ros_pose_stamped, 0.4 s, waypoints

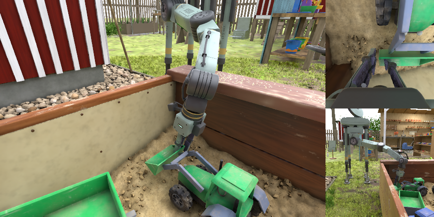R 679 448 205, 0 -24 -97, 100 -1 0, 20. Camera 1067 748 602, -63 -62 -46, -70 71 0
pose: {position: {x: 0.6791, y: 0.4475, z: 0.2046}, orientation: {x: 0.705, y: 0.699, z: -0.086, w: 0.088}}
gripper: {position: 0.0200}

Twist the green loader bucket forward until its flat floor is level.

pose: {position: {x: 0.6790, y: 0.4477, z: 0.2037}, orientation: {x: 0.704, y: 0.696, z: -0.098, w: 0.099}}
